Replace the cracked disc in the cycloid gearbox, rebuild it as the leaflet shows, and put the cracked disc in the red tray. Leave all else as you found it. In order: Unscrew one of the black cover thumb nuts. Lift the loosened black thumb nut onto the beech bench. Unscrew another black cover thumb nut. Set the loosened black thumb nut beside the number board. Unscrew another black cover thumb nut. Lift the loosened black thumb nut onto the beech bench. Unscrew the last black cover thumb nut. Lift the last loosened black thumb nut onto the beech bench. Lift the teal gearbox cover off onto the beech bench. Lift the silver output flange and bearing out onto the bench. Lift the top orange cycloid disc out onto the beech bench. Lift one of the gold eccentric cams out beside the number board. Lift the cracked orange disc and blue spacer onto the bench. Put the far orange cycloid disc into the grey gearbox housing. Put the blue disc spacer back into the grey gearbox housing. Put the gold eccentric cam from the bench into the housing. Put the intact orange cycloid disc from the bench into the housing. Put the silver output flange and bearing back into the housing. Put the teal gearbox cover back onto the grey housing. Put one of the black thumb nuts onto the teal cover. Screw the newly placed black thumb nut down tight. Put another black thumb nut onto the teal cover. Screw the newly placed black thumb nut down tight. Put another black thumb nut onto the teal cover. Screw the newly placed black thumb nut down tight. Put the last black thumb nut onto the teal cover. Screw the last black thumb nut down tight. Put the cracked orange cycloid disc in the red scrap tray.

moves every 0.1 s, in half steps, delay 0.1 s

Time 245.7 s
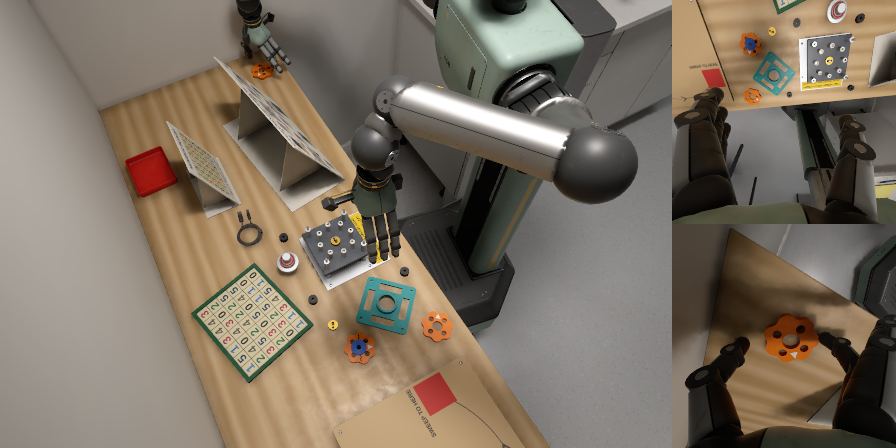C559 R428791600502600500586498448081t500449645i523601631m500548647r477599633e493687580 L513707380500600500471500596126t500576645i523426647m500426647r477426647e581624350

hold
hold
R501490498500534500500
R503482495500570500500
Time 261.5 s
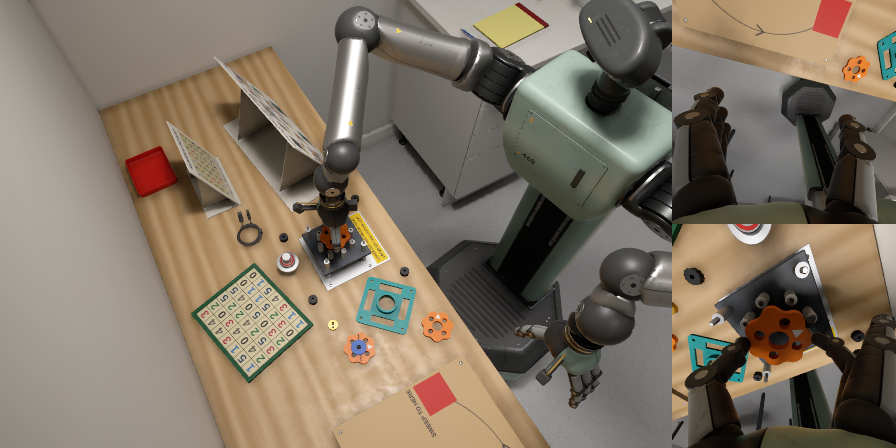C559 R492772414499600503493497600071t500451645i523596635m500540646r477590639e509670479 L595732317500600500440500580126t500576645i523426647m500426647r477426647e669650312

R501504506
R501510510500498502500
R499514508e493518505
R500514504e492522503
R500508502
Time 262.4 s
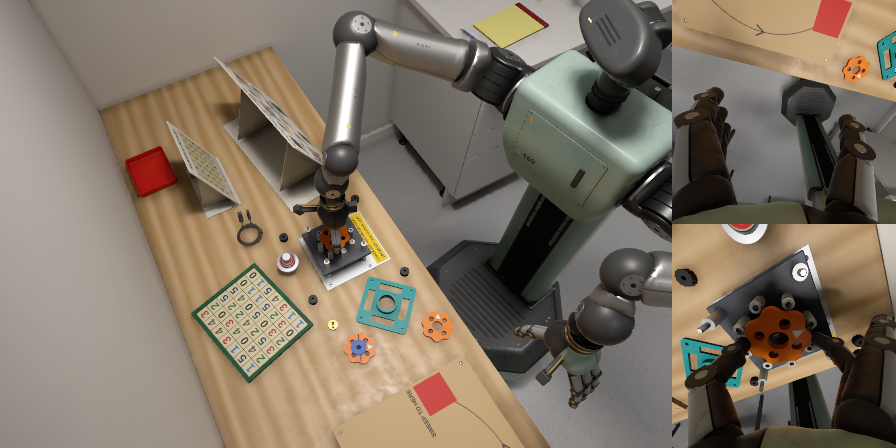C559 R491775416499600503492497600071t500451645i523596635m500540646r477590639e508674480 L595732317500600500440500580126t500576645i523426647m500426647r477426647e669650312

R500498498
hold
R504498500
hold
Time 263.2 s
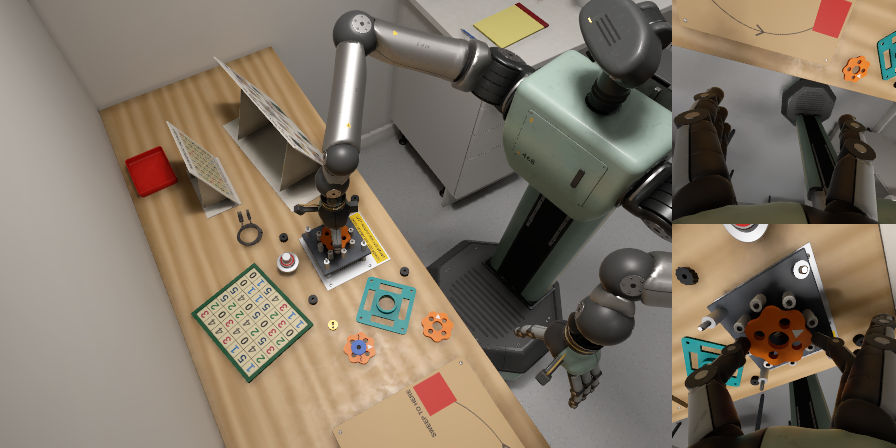C559 R492775416499600502492498600071t500451645i523596635m500540646r477590639e508674480 L595732317500600500440500580126t500576645i523426647m500426647r477426647e669650312

R498498504
R498498502
R498498500
R500498498
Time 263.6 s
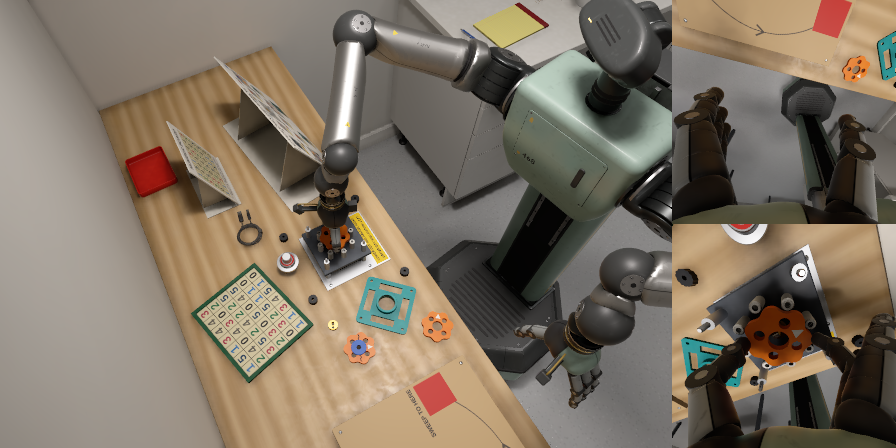C559 R491775416499600502492498600071t500451645i523596635m500539646r477590639e508674481 L595732317500600500440500580126t500576645i523426647m500426647r477426647e669650312

hold
R502500500
R504500502
hold
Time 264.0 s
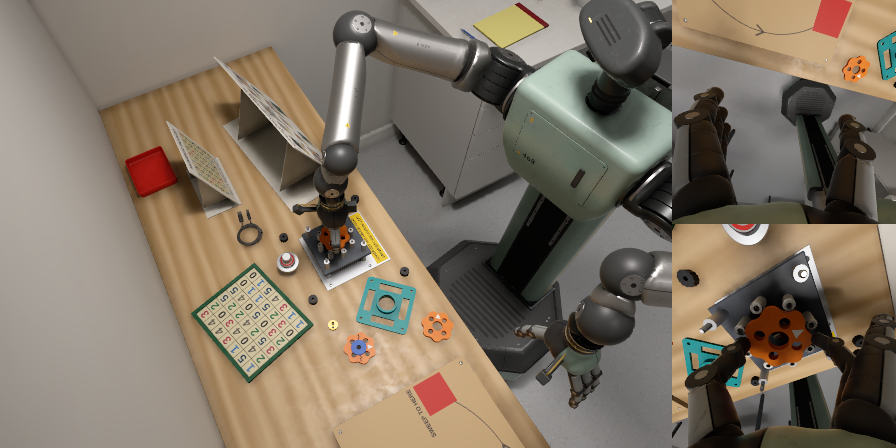C559 R491775415499600502492497600071t500451645i523596635m500540646r477590639e508674480 L595732317500600500440500580126t500576645i523426647m500426647r477426647e669650312

hold
hold
R502508502
R502520502
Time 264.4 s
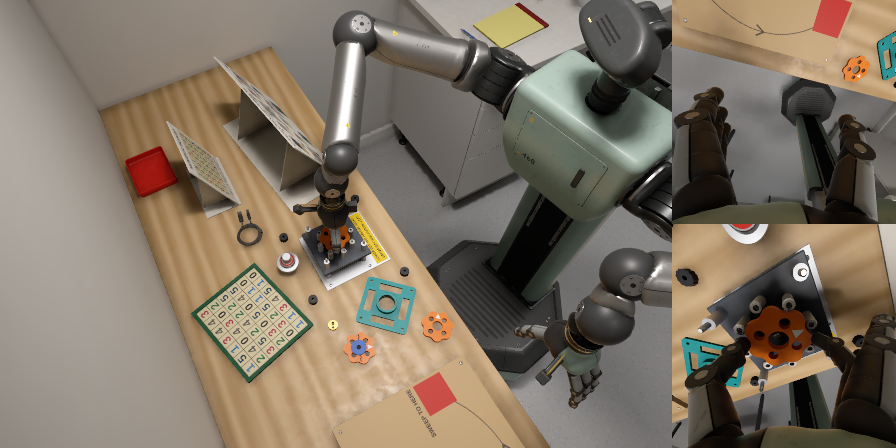C559 R491775416499600502492498600071t500451645i523596635m500540646r477590639e508674480 L595732317500600500440500580126t500576645i523426647m500426647r477426647e669650312

R500524502
R500522502
R502512500
hold
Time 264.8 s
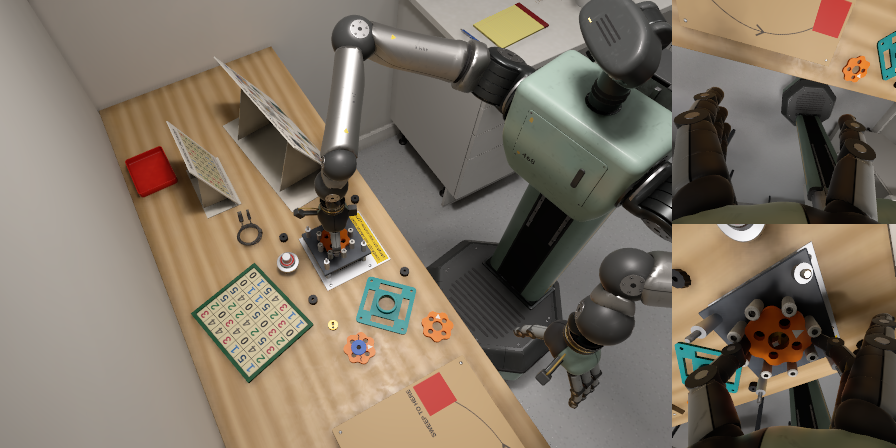C559 R491780416499600502492497600071t500451645i523596635m500540646r477590639e507676479 L595732317500600500440500580126t500576645i523426647m500426647r477426647e669650312

hold
hold
Ri500504496
hold
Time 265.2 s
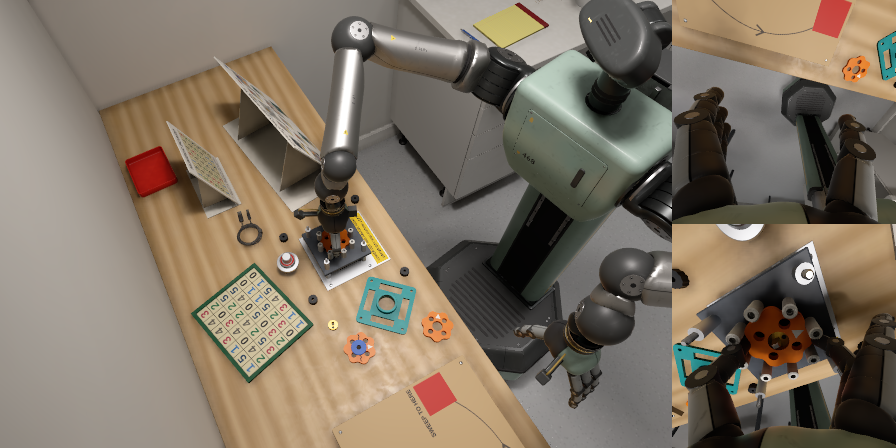C559 R491781416499600503492497600071t500451645i523596635m500539646r477590639e507677479 L595732317500600500440500580126t500576645i523426647m500426647r477426647e669650312

Ri500504496r500505497
R502502502
R502506502
R502506502r500504496
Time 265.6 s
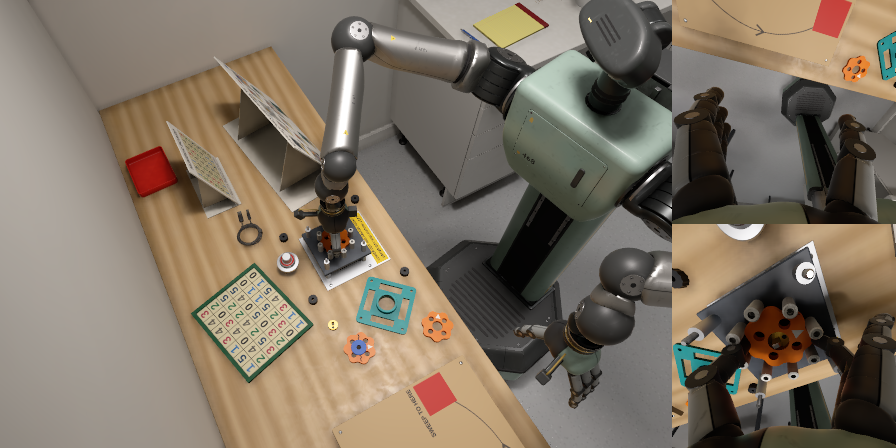C559 R491781416499600502492497600071t500451645i523596635m500539646r477593637e507677479 L595732317500600500440500580126t500576645i523426647m500426647r477426647e669650312

hold
hold
hold
Rt500504500i500502498m500493499r500503498
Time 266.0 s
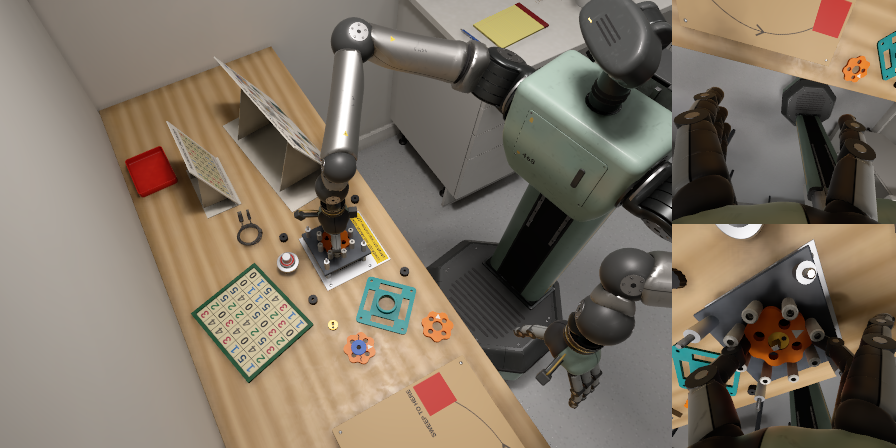C559 R491782416499600502492498600071t500451645i523596635m500539646r477597634e507677479 L595732317500600500440500580126t500576645i523426647m500426647r477426647e669650312

Rt500501500i500501500m500499500r500499501
Rt500499500m500501500
hold
Rt500499500i500501500m500501500
Rt500498500i500498502
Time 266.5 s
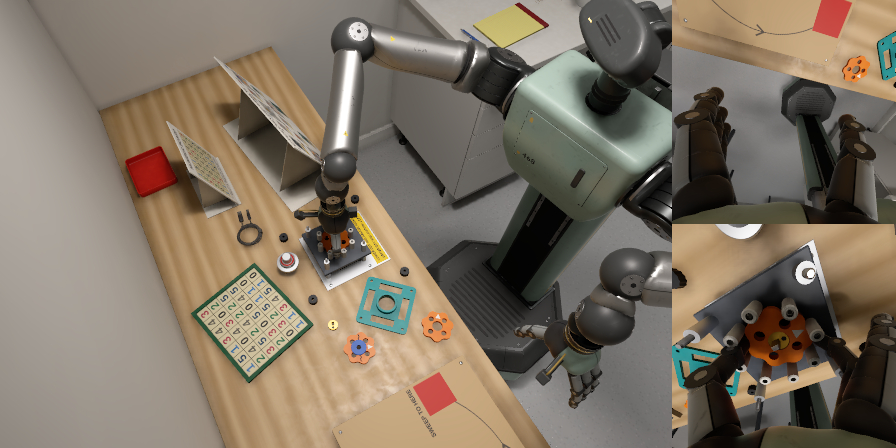C559 R491782416499600502492498600074t500450645i523596635m500541646r477596634e507677479 L595732317500600500440500580126t500576645i523426647m500426647r477426647e669650312

Rt500494500i500499501m500505500
Rt500494500i500503498m500508500r500503498
Ri500506495r500505496
Rt500498500i500505496r500505496
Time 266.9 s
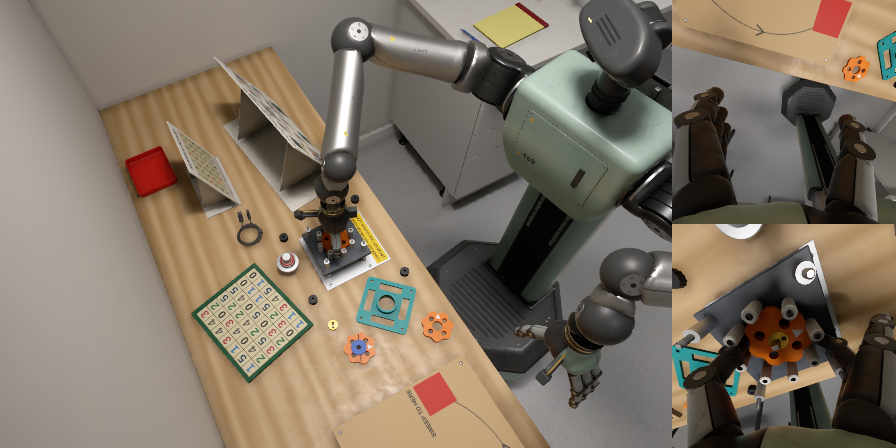C559 R491782416499600502492498600082t500446645i523596635m500545646r477597634e507677479 L595732317500600500440500580126t500576645i523426647m500426647r477426647e669650312

Rt500501500i500504496
Ri500503497r500502498
Rt500502500i500503497
Rt500502500i500503498r500501499
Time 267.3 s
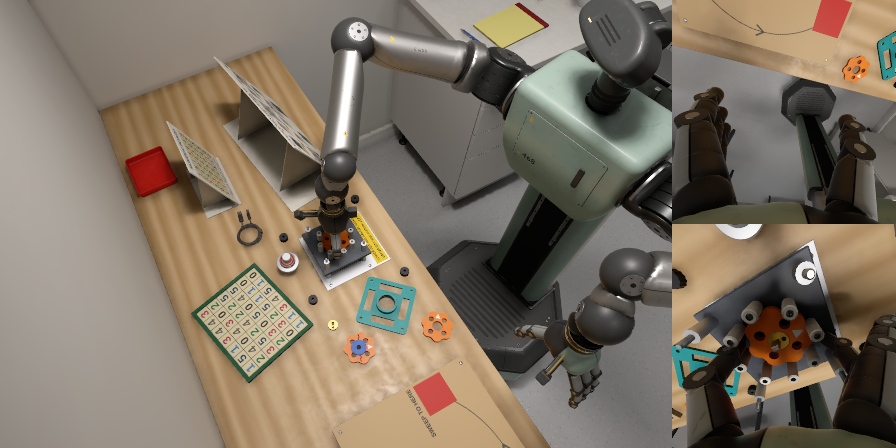C559 R491782416499600502492498600086t500445645i523599633m500549646r477601630e507677479 L595732317500600500440500580126t500576645i523426647m500426647r477426647e669650312

R502488500t500502500
R502468500t500503500i500504497
R502454500i500502498
R502452502
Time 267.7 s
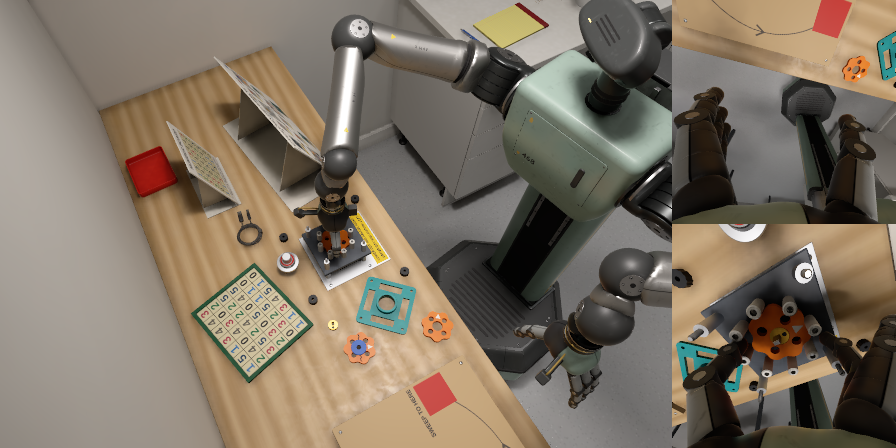C559 R491778415499600502492498600084t500447645i523602629m500549646r477602629e507676480 L595732317500600500440500580126t500576645i523426647m500426647r477426647e669650312

R502464502i500501499
R502482502
hold
hold
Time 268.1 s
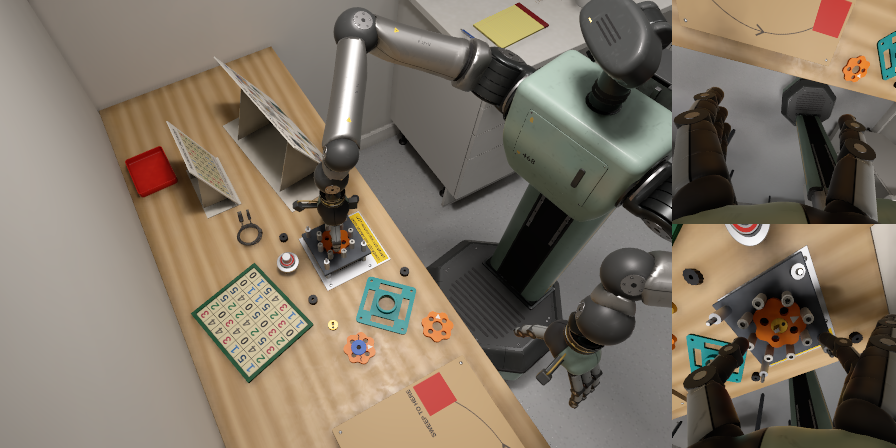C559 R491772416499600502492498600083t500449645i523601631m500549646r477602629e509673481 L595732317500600500440500580126t500576645i523426647m500426647r477426647e669650312

hold
Rt500499501m500501501
Rt500493502m500507502
Rt500487502m500516501
Rt500479500m500521500
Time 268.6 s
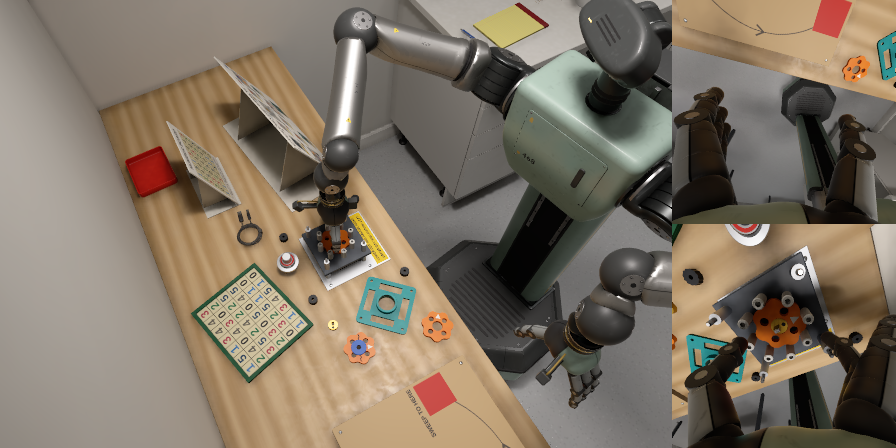C559 R491772416499600502492498600091t500445646i523602630m500554648r477602629e509673481 L595732317500600500440500580126t500576645i523426647m500426647r477426647e669650312

Rt500485500m500517499
hold
Rt500493498
hold
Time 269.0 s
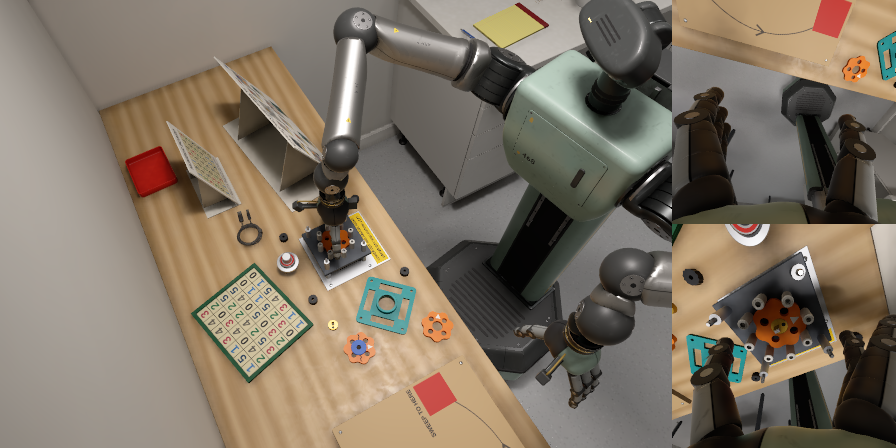C559 R491772416499600502492498600126t500429646i523602630m500573647r477602629e509673481 L595732317500600500440500580126t500576645i523426647m500426647r477426647e669650312

Rt500496499
R503492494t500502500i500501499m500497500
R506484480t500507500m500493500
R510480457t500511500m500491500
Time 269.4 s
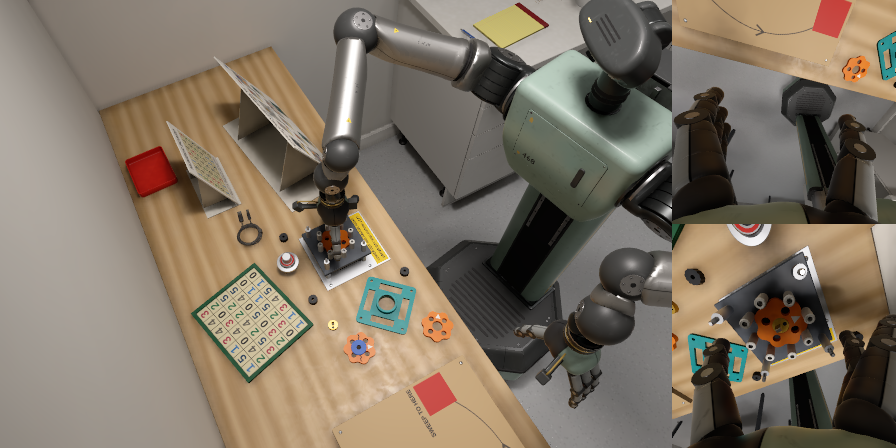C559 R491771415499600502492498600126t500426645i523601630m500572647r477602629e509672481 L595732317500600500440500580126t500576645i523426647m500426647r477426647e669650312

R514482431t500511499m500490499
R518488413t500509499m500490499e508490412
R521494404t500508500m500490500
R521500402t500506500m500490500
